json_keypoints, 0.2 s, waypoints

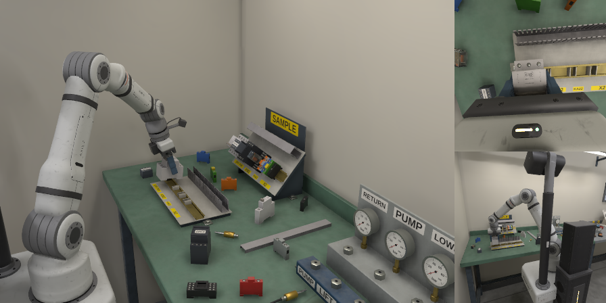R 485 374 958, 25 1 -97, 1 -100 -1, 53. Base. Camera 24 -1026 1595, 41 84 -37, 90 -44 -1
{"arm": {"points": [455.1, 373.4, 1074.6, 484.6, 410.9, 958.5, 484.9, 337.5, 958.1]}, "base": [0.0, 0.0, 0.000]}

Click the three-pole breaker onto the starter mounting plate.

{"arm": {"points": [462.4, 375.4, 1058.3, 492.2, 405.7, 942.0, 491.7, 344.7, 942.0]}, "base": [-0.1, 0.0, 0.000]}
